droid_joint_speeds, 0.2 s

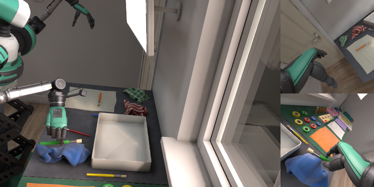R joints 86 84 -76 124 53 -107 114, 437 -422 122, 2 -2 -100, 20 -98 2, 3, tips 15 34 125, 17 59 126, 6 45 63, -10 42 56, -22 42 51. L joints -4 86 65 111 92 -103 17, 392 433 380, 0 0 -100, -100 0 0, 96, tips 15 12 123, 21 -106 124, 4 -106 125, -13 -107 122, -28 -104 102. Torso joints 184. Base. Camera 620 -1323 808, 10 89 -44, 99 -5 13

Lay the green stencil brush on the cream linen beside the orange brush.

[0.45, -0.25, -0.46, 0.20, -0.05, -0.03, 0.01, 1.00, 0.000, 0.000, 0.000, 0.000, 0.000, 0.000, 0.000, 0.000, 0.000, 0.000, 0.000, 0.000, 0.000, 0.000, 0.000, -0.01, -0.01, -0.01, 0.01, -0.01, 0.01, 0.00, 0.00, 0.000, 0.000, 0.000, 0.000, 0.000, 0.000, 0.000, 0.000, 0.000, 0.000, 0.000, 0.000, 0.000, 0.000, 0.000, 0.006, 0.000, 0.000, 0.00]
